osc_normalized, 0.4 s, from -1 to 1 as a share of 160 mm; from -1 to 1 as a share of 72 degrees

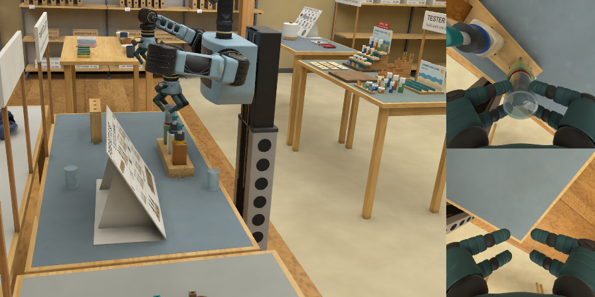R 295 -407 251, 0 0 -100, 58 -82 0, 25, tips 19 -21 109, 19 21 109, -19 21 109, -19 -21 109. L 256 16 154, 1 0 -100, 71 -70 0, 21, tips 19 19 108, 19 -19 108, -19 -19 108, -19 18 108. Base. Camera 543 1877 728, -25 -90 -35, -97 24 5

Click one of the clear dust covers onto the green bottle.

[-0.001, 0.000, 0.002, 0.000, 0.000, 0.000, 0.54, 0.000, 0.000, 0.000, 0.000, 0.000, 0.000, 0.000, 0.000, 0.000, 0.000, 0.000, 0.000, -0.002, 0.002, -0.037, 0.000, 0.000, 0.000, 0.90, 0.000, -0.014, -0.004, 0.000, 0.018, -0.011, 0.000, 0.012, -0.004, 0.000, -0.008, -0.009, 0.000, 0.000, 0.000]
